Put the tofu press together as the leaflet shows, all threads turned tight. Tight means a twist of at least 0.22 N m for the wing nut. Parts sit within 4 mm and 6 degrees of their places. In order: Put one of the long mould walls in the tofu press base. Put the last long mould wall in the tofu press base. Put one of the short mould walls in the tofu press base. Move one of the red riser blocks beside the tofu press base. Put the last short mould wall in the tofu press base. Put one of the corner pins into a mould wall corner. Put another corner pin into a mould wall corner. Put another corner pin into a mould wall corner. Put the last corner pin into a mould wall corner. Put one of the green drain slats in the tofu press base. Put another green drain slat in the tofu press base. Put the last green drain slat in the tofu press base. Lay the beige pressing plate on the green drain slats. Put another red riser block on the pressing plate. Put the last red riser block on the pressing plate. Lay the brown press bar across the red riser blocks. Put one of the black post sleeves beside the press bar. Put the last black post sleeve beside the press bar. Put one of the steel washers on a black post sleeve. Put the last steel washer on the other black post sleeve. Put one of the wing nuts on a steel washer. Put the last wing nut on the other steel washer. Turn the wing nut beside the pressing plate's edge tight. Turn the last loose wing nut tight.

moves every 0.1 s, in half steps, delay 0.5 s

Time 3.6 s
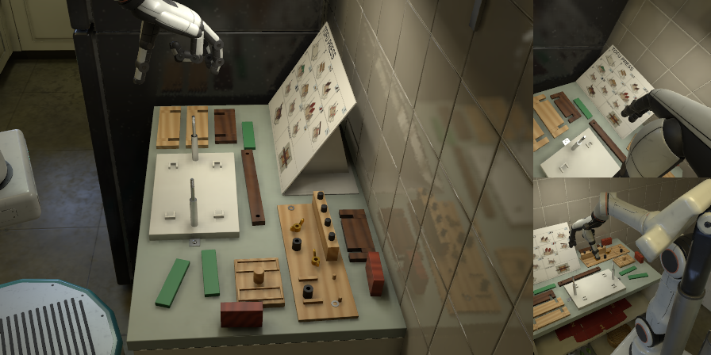C538 R458657543501600500591499541136t521484675i533648677m509649678r486557594l470555585e326588521

R500510500e500510500
R500526500e500526500
R498540500e500538500
R498546498e500542500
R500546498e500542500
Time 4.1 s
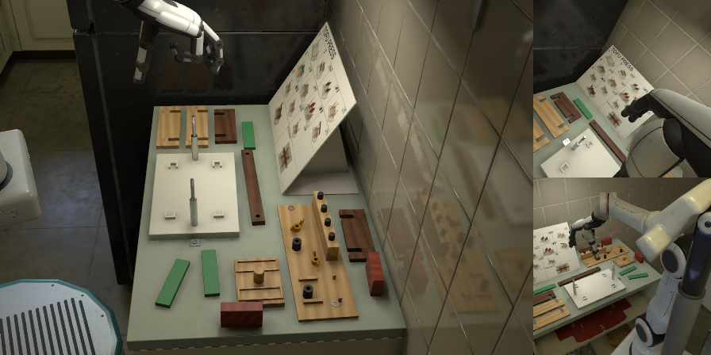C538 R457657543501600500591499541136t521484675i533648677m509649678r486557594l470555585e326588521

R500540500e500542500
R498524500e498536500
hold
hold
hold
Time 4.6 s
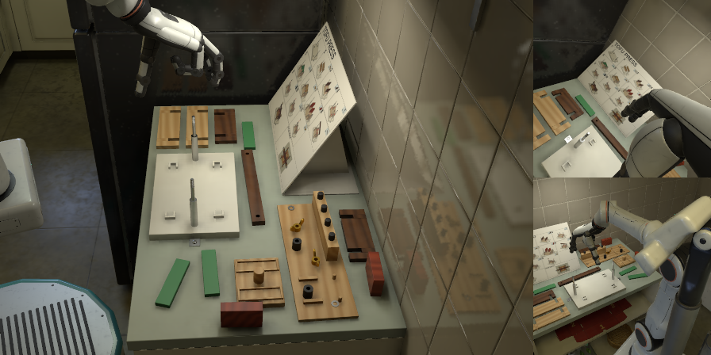C538 R458668543501600500591499541136t521484675i533648677m509649678r486557594l470555585e326598521

hold
hold
R494514516500502500500t500505501i501492501m500495500
R488532536500506500500t500510501i501487501m500489500
R482550554500510500500t500512501i500487500m500488500
